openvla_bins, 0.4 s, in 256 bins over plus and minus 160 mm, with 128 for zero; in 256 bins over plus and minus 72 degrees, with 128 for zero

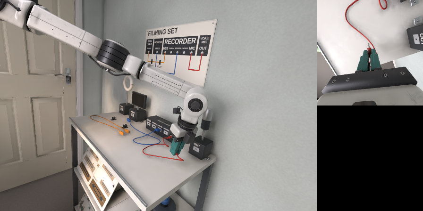R 66 178 584, -25 86 45, 84 -3 54, 10. Base. Camera 383, 12 -96 -25

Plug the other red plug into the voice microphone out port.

135 129 135 129 156 137 0 128 128 128
